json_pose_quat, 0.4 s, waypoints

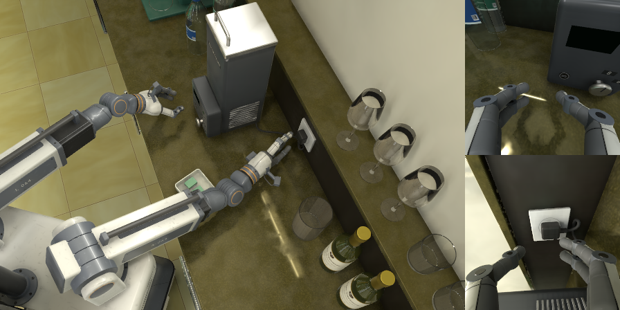R 558 -569 119, 85 -52 -1, 0 2 -100, 54, tips 0 -36 145, 12 34 146, -12 35 146. L 647 -181 50, 60 -54 -59, -67 -74 0, 41, tips 0 30 145, 12 -29 147, -12 -29 147. Camera -89 -504 1253, 44 7 -89, 24 -97 5
{"right": {"position": [0.558, -0.569, 0.119], "rotation": [0.348, -0.341, 0.624, -0.611], "gripper": 0.054, "thumb": [0.000, -0.036, 0.145], "index": [0.012, 0.034, 0.146], "middle": [-0.012, 0.035, 0.146]}, "left": {"position": [0.647, -0.181, 0.050], "rotation": [0.163, 0.833, -0.318, 0.421], "gripper": 0.041, "thumb": [0.000, 0.030, 0.145], "index": [0.012, -0.029, 0.147], "middle": [-0.012, -0.029, 0.147]}}

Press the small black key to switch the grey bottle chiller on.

{"right": {"index": [0.012, 0.035, 0.146], "middle": [-0.012, 0.036, 0.146]}, "left": {"position": [0.651, -0.187, 0.049], "gripper": 0.042}}
